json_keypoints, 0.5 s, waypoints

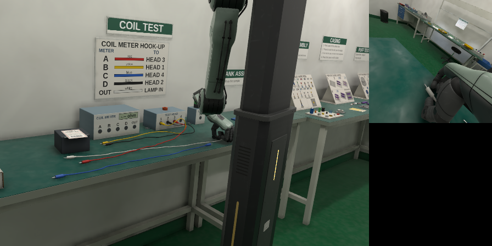R 261 -409 -3, 3 -15 -99, -99 -16 0, 15, tips 22 32 128, 23 81 130, 8 52 90, -13 49 79. Base. Camera -566 1073 510, 57 -78 -25, -79 -60 8
{"arm": {"points": [257.5, -391.3, 115.7, 278.1, -406.5, -2.8, 243.5, -412.2, -2.9], "thumb": [22.3, 32.3, 128.5], "index": [23.4, 80.7, 130.4], "middle": [8.1, 52.2, 89.6], "ring": [-13.3, 48.6, 79.4]}, "base": [0.0, 0.0, 0.000]}

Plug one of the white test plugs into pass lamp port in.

{"arm": {"points": [257.8, -391.1, 115.1, 274.2, -407.0, -3.5, 248.1, -411.3, -3.6], "thumb": [22.3, 37.3, 128.4], "index": [23.9, 72.9, 130.4], "middle": [7.4, 52.3, 89.9], "ring": [-13.3, 48.2, 79.3]}, "base": [-0.1, 0.0, 0.000]}
